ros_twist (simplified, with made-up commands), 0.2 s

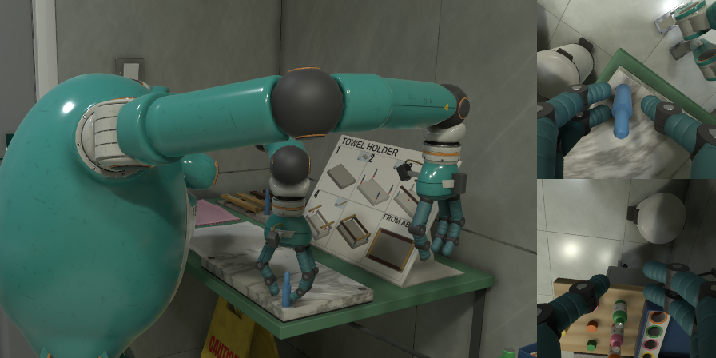R 517 -321 179, 1 0 -100, 87 50 1, 29, tips 0 -24 145, 12 23 146, -12 23 146. L 307 -164 57, 0 0 -100, -79 61 0, 26, tips 0 21 145, 12 -21 146, -12 -22 146. Base. Camera 22 -1277 507, 21 96 -21, 98 -21 3

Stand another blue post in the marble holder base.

right_twist: {linear: {x: 0.000, y: 0.000, z: 0.000}, angular: {x: 0.00, y: 0.00, z: 0.00}}
right_gripper: {position: 0.030}
right_thumb: {thumb_x: 0.000, thumb_y: 0.000, thumb_z: 0.000}
right_index: {index_x: 0.000, index_y: 0.000, index_z: 0.000}
right_middle: {middle_x: 0.000, middle_y: 0.000, middle_z: 0.000}
left_twist: {linear: {x: 0.000, y: 0.000, z: 0.000}, angular: {x: 0.00, y: 0.00, z: 0.00}}
left_gripper: {position: 0.030}
left_thumb: {thumb_x: 0.000, thumb_y: 0.007, thumb_z: 0.000}
left_index: {index_x: 0.000, index_y: 0.000, index_z: 0.000}
left_middle: {middle_x: 0.000, middle_y: 0.000, middle_z: 0.000}
cmd_vel: {linear: {x: 0.000, y: 0.000}, angular: {z: 0.00}}
